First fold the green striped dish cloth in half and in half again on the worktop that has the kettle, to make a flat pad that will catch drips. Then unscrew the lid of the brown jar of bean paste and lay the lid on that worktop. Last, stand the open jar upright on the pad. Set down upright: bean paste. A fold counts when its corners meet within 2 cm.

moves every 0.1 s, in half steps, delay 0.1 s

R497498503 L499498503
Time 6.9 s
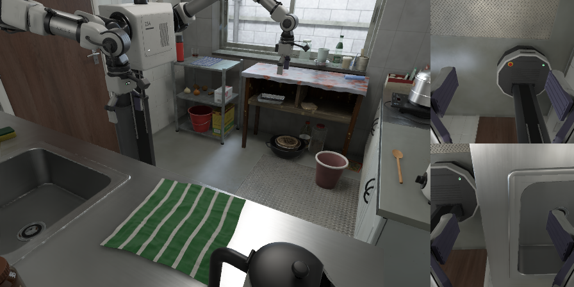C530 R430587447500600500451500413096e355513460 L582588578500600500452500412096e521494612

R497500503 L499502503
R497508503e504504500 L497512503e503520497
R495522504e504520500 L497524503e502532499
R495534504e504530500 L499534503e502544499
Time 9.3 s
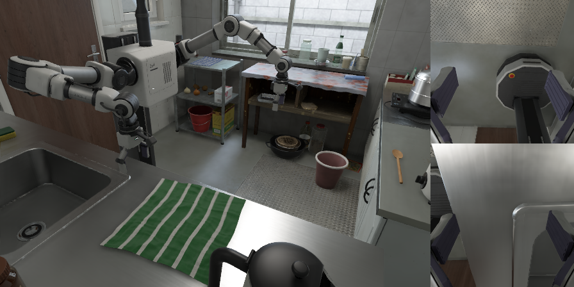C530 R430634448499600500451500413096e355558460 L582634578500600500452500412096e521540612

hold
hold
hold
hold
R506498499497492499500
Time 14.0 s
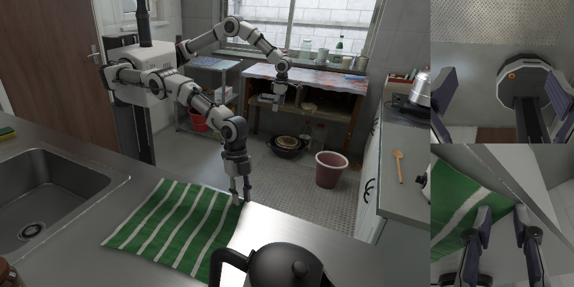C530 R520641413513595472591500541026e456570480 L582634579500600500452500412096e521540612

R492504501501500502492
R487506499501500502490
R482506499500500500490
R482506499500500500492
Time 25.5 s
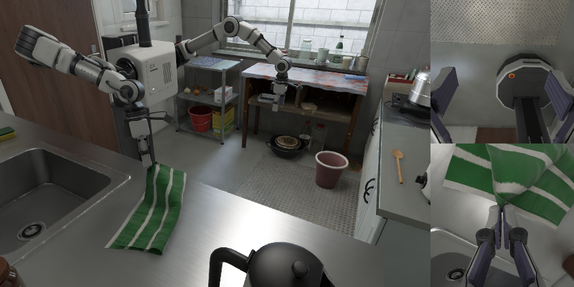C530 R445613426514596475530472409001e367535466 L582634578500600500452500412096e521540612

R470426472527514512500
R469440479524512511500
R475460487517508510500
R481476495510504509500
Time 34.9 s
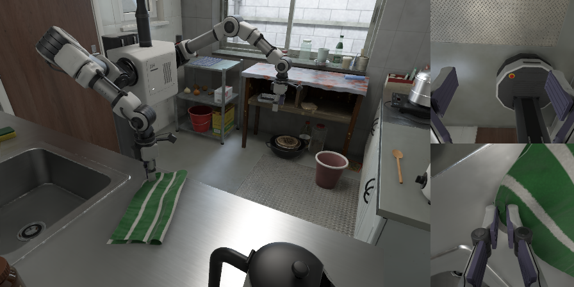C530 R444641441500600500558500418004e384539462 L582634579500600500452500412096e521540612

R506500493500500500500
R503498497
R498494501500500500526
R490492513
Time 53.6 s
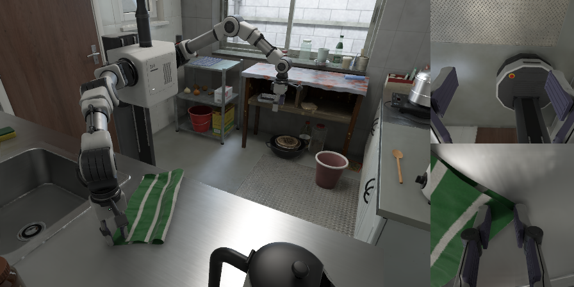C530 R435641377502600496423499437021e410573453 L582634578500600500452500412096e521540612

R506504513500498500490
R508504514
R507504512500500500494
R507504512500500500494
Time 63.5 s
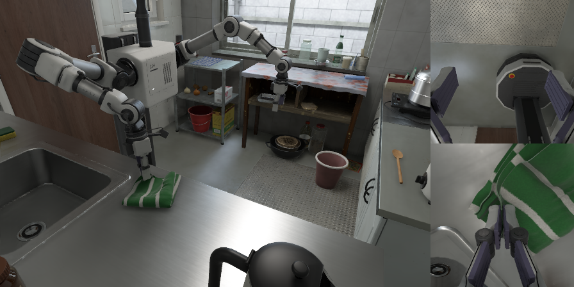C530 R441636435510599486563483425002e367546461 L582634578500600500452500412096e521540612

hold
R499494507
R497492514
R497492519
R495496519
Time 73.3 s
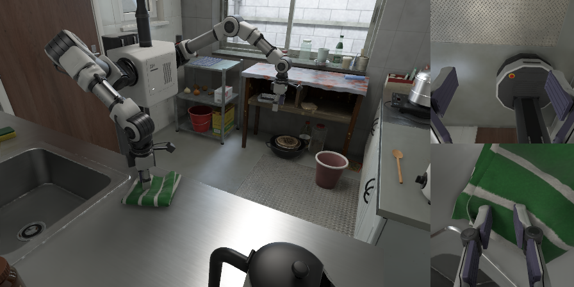C530 R441640432493599513548515413026e390541460 L582634579500600500452500412096e521540612

R497500508509500505500
R495498509509500505506
R495498509
R493500509503500501507
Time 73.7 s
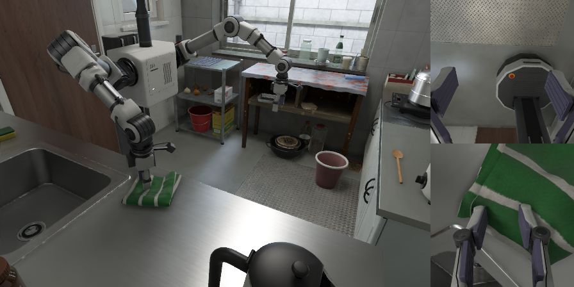C530 R441640433490598517547520414038e392541460 L582634578500600500452500412096e521540612

R492500512497500499500
R492502512495500498506
R492504512492500497500
R491504510489500494505
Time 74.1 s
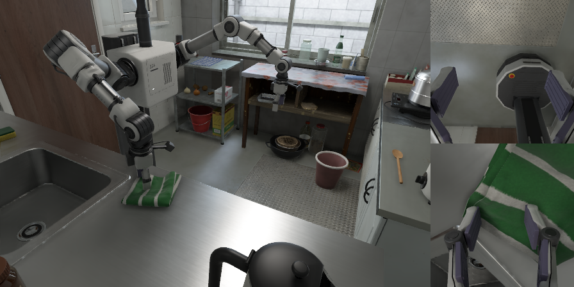C530 R440640435492599514548516414051e388541460 L582634578500600500452500412096e521540612

R492506512486500493500
R494508511485500491505
R492510512483500490500
R496508511485500491500
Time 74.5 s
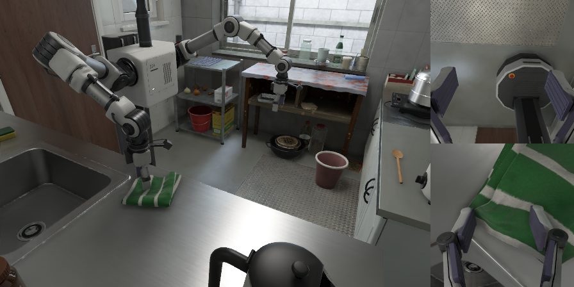C530 R439641436498600503548503413062e378543460 L582634578500600500452500412096e521540612

hold
R498502505
hold
hold
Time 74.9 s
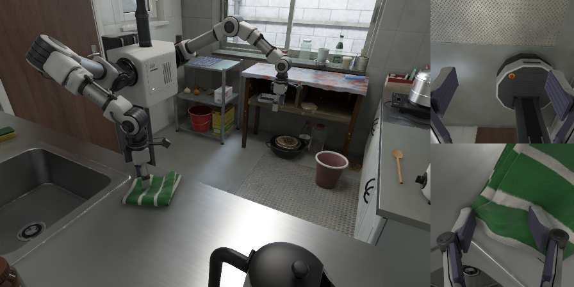C530 R438642437500600500549500413062e376544460 L582634578500600500452500412096e521540612

R494498507489500494494
R493494509477500488490
R489490516477500486490
R490492517479500487490
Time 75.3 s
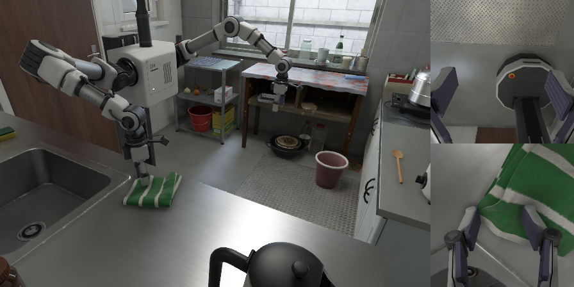C530 R437641439506599488548487413052e365550459 L582634579500600500452500412096e521540612

R491496519486502493477
R491498519492502497481
R493500514506500504500
R494502507517500510500
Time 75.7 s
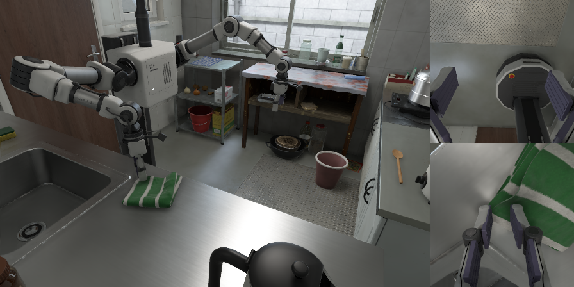C530 R436640442508598484547482414024e359557459 L582634578500600500452500412096e522540612

R496504502523500514500 L499498503
R500504500523500514490
R501502497517500508490
R502504495508500503492
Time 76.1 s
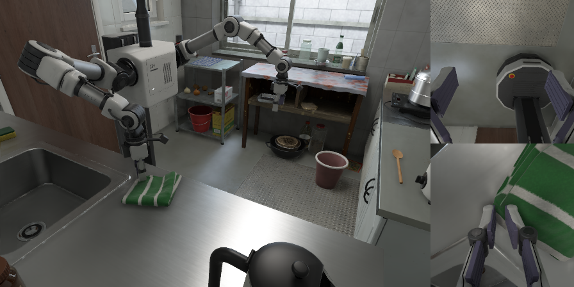C530 R436641441500600499548499412014e370546460 L582634579500600500452500412096e521540612

R502504495
R503504492500500500494
R502502495
R502502495499500498495
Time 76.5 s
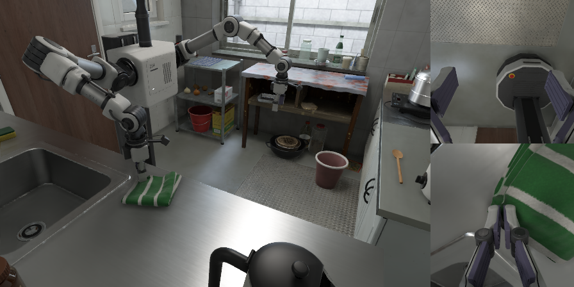C530 R437641440499600500548500412003e373545460 L582634579500600500452500412096e521540612

R501498497
R498494501500500500527
R492492512
R487490521
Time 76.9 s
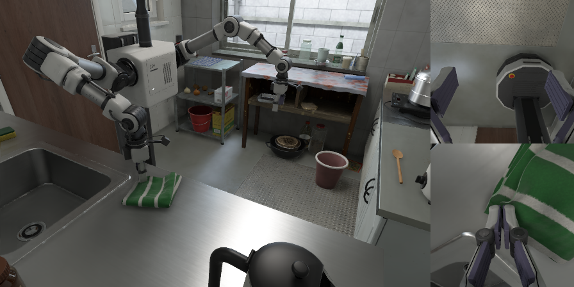C530 R437640439499600500548501412022e372545460 L582634578500600500452500412096e521540612

R490482517
R497474508
R504466494
R510462483
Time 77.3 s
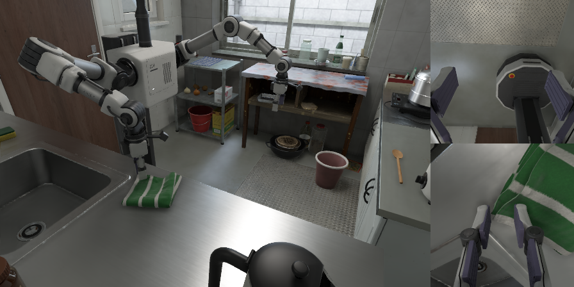C530 R436636441500600500548500412028e370544461 L581634578500600500452500412096e521540612

R517468469
R521480458
R522488460
R518494470497500499500
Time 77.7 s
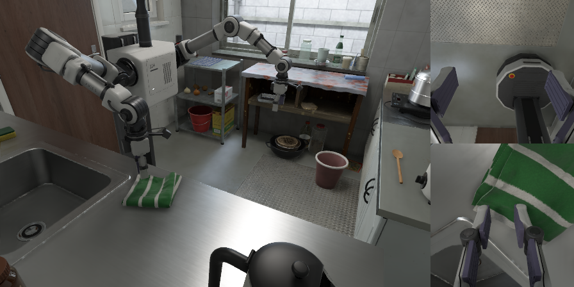C530 R441631433499600501548501412028e378538462 L582634578500600500452500412096e521540612

R507496486
hold
hold
hold
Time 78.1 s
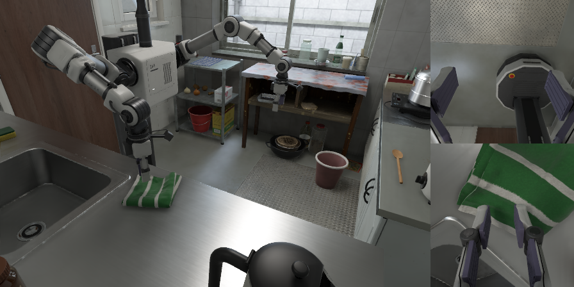C530 R442631430500600500548500412028e380538462 L582634578500600500452500412096e521540612

hold
R494502516500500500490
R485506531500500500479
R476512545
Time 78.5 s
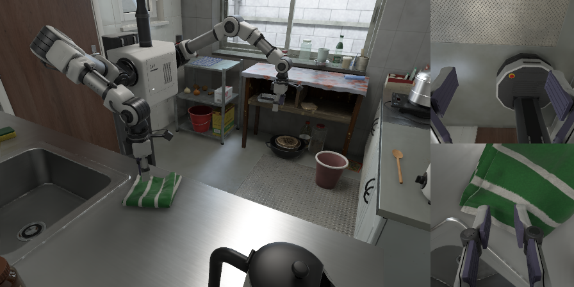C530 R441632433500600500548500412012e377539462 L582634578500600500452500412096e521540612

R473518549
R478526540
R487532525
R495532513
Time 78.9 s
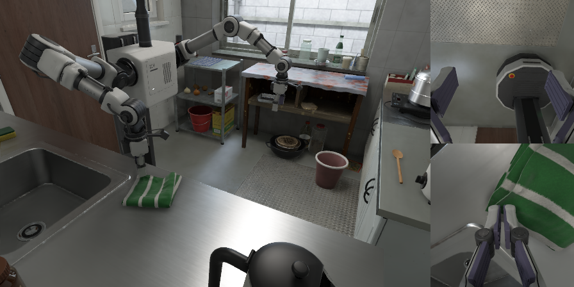C530 R437637441500600499548499412003e370544461 L581634578500600500452500412096e521540612

R497526508
R496518506
R495508504
R497492503
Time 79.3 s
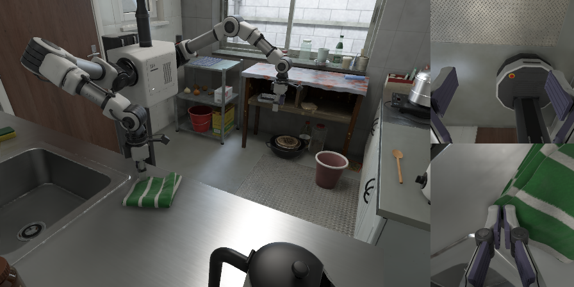C530 R437641441500600499548499412003e371546460 L582634579500600500452500412096e521540612

R497476503
R498464501
R497464503500502500510
R498474505499518498500
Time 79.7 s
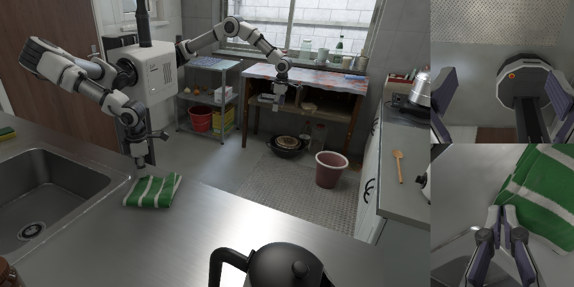C530 R437635441500600499548500412006e369544461 L582634578500600500452500412096e521540612

R497486503497536497525
R498492501497560497500
R498494501496578495526
R499492503495588493500
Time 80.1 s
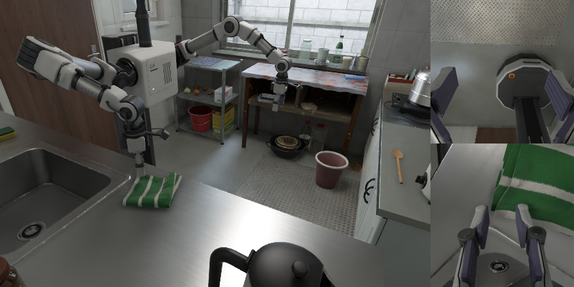C530 R437633441502600497510497401042e366545461 L582634578500600500452500412096e521540612

R499490503495590493527
R497490503497592493500
R498490501497592493527
R498492501499592492500
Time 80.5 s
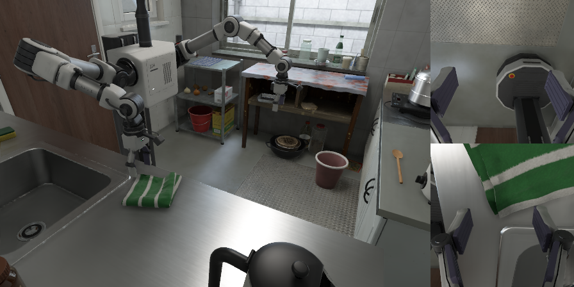C530 R437632441503600492447495415080e364546461 L582634578500600500452500412096e521540612

R498492501499588494516
R499494503499570494500
R499494503498552496500
R497496503499528498500
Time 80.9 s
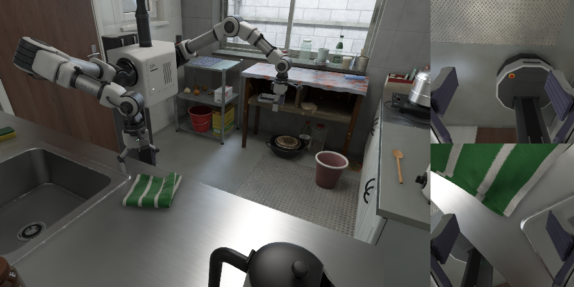C530 R437631441503599490412498453096e364545462 L582634578500600500452500412096e521540612

hold
hold
hold
R499496492497502499500
R499496477492504497495
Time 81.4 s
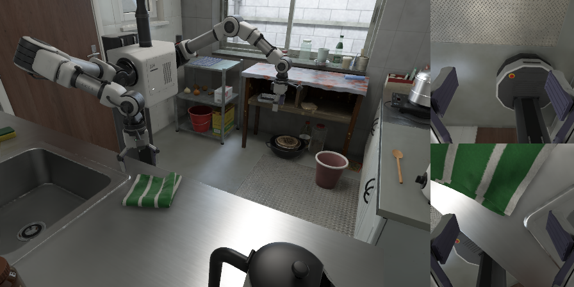C530 R437631440502599490410498457096e364545462 L582634578500600500452500412096e521540612

R497496453487508495500
R495494434482512495500
R494492415477516493500
R491490404473518492500
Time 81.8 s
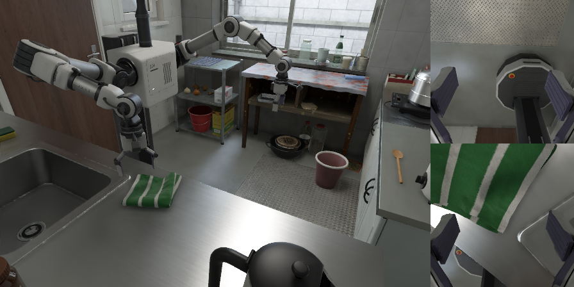C530 R436630429505598480407497463093e363548461 L582634578500600500452500412096e521540612

R486486397468520492500
R481484397468520492500
R476482395468520492500
R470480395467518495500
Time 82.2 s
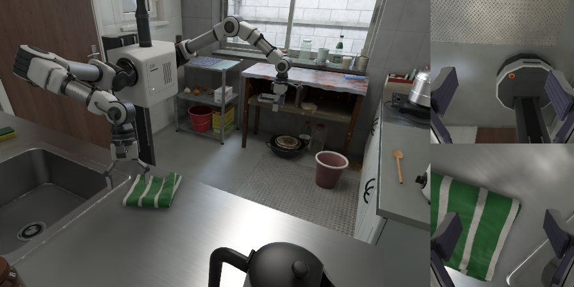C530 R434628407506592461403497477091e362552460 L582634578500600500452500412096e521540612

R464476398467518495500
R460474402467518495500
R454472404467518495500
R451470408468518496500
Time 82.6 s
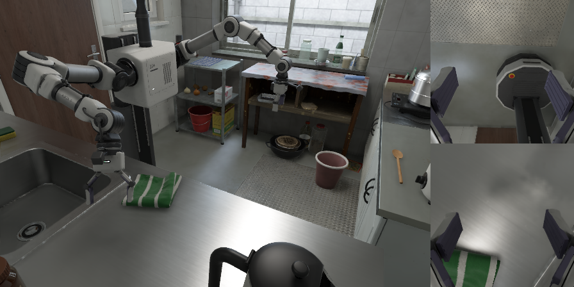C530 R426624386503581442400497491091e361556458 L582634578500600500452500412096e521540612

R446468412468518496500
R442466416467518499500
R437466421467516499500
R435464426470514500500
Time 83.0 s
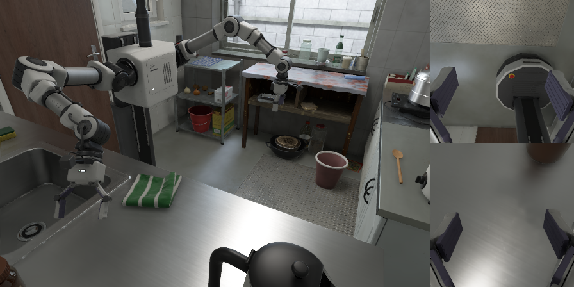C530 R416619367496567426400498504091e360560458 L582634578500600500452500412096e521540612

R433464427470514500500
R435464430472512501500
R442468438477510501500
R455474447482508504500
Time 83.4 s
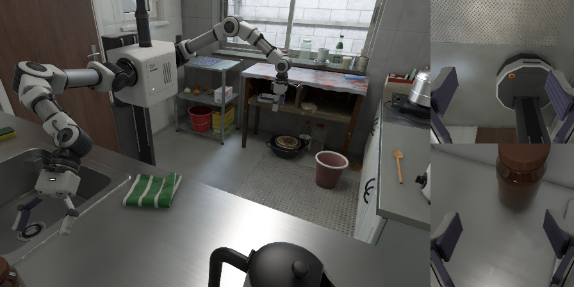C530 R402612351489552415401500513091e361562457 L582634578500600500452500412096e521540612

R471482463
R486488478494502501500
R494492492
hold
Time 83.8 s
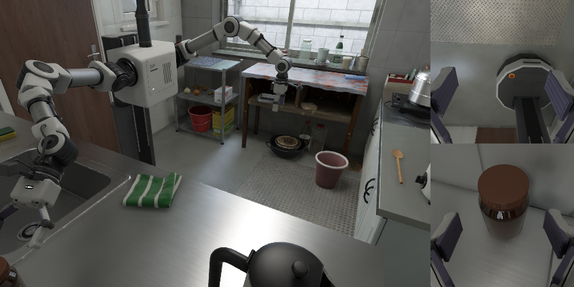C530 R398610344486546412401500516091e365561456 L582634578500600500452500412096e521540612

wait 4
R498496505
hold
hold
R497498497
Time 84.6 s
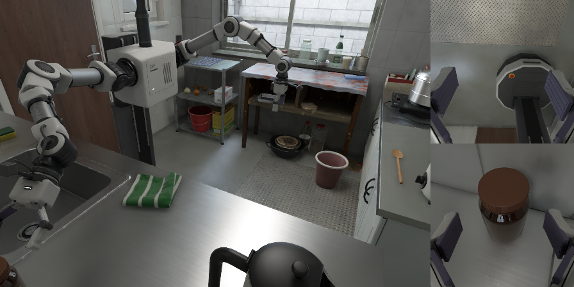C530 R398610343486546412401500516091e365561456 L582634578500600500452500412096e521540612

R494500487
R491502474
R489506464
R488506457
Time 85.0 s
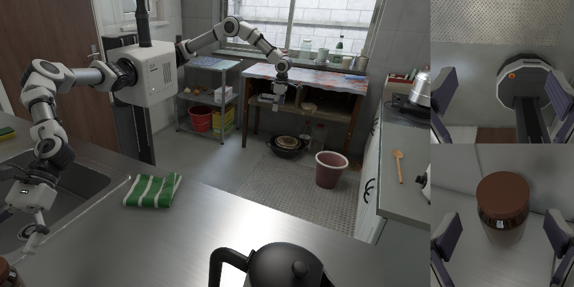C530 R396611339486546412401500516091e373561454 L582634578500600500452500412096e521540612

R490504456
R491502465500500500500
R495498474
R495496485
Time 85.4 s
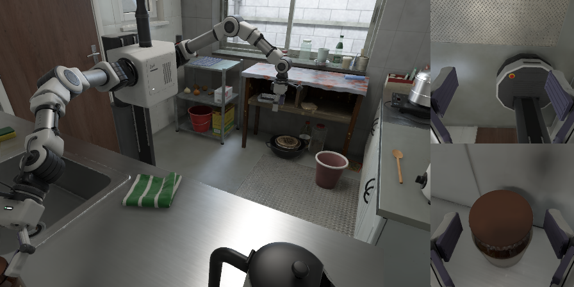C530 R394613329486546412401500516091e386567452 L582634578500600500452500412096e521540612

R499494492
hold
hold
hold
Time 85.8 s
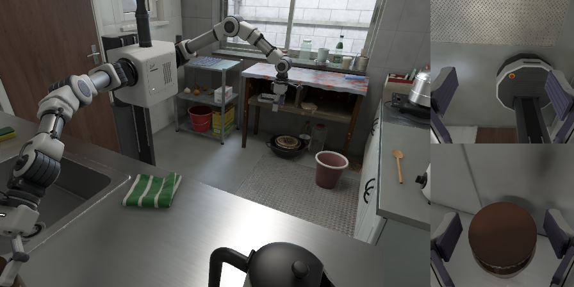C530 R394612327486546412401500516091e389570451 L582634578500600500452500412096e521540612

R498496510498500501460
R499496507498500501460
R499498507500500500460
R499498507500500500460
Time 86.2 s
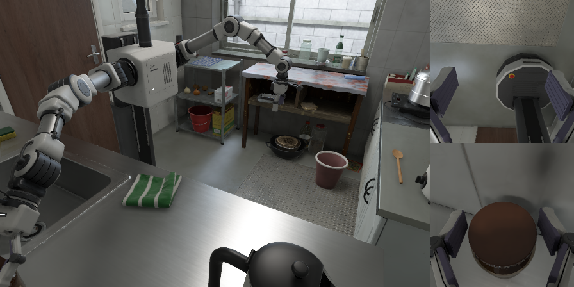C530 R394612326486546412401500516067e389570451 L582634578500600500452500412096e521540612

R500498509500500500490
R500498509500500500490
R497498508500500500490
hold
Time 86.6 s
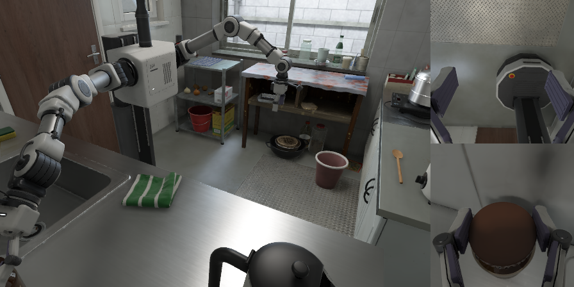C530 R394612327486546412401500516067e389570451 L582634578500600500452500412096e521540612

hold
R499498507
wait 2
R500494509
R502488510500498500500
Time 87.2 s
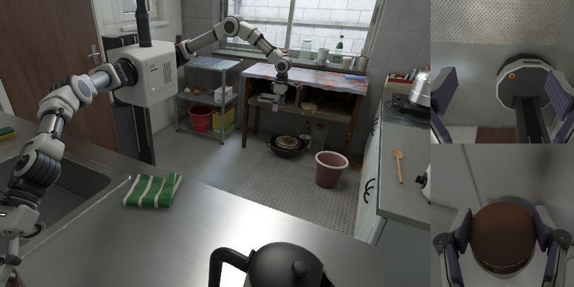C530 R394612327486546412401499516067e389570451 L582634578500600500452500412096e521540612

R513478514500494500500
R525468517499486498500
R543464518499478498500
R555464522500470500500
